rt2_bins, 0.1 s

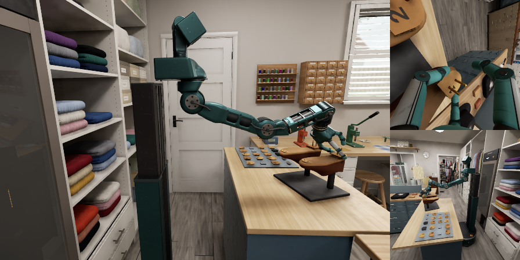R 773 59 1121, 69 5 -72, 56 -67 49, 68, tips 0 -20 155, 41 23 152, -52 30 152. Base. Camera 124 -897 1433, -4 98 -21, 100 4 -2

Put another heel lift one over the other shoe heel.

0 128 128 128 128 128 128 163 128 128 128 128 128 128 128 128 128 128 128 128
